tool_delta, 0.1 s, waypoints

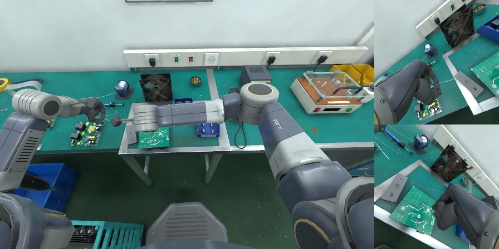R -132 518 354, 1 100 0, -9 0 100, 0, tips 21 44 80, 18 48 125, 6 44 74, -10 40 66, -22 39 60. L -343 473 367, 9 100 0, 5 0 -100, 0, tips 18 -40 107, 19 -50 108, 7 -45 64, -10 -42 57, -22 -41 52. Base. Head -2 54. Camera 606, 0 81 58, 100 0 0

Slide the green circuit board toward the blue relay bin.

R512500504500501500500t500500500i500500500m500500500r500500501l500500501 L500500500501499500501t501495498i501504497m500500500r500501500l500500500 B500500500 E501500
